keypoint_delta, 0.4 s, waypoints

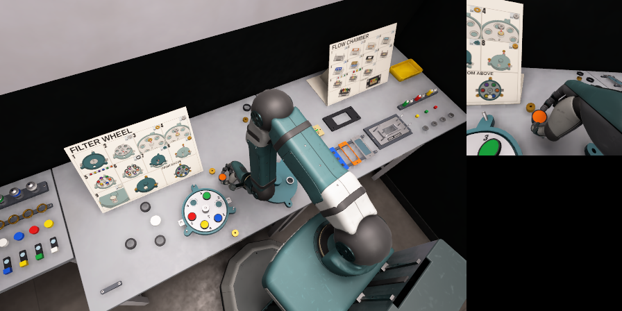R 55 1032 459, -54 84 0, 0 0 100, 15, tips 16 27 124, 15 68 125, 7 45 63. Base. Camera 1943, 8 88 47, 100 -9 0

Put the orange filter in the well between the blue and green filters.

R490504428503500495497500465t501510498i501490498m500500501 B500500500
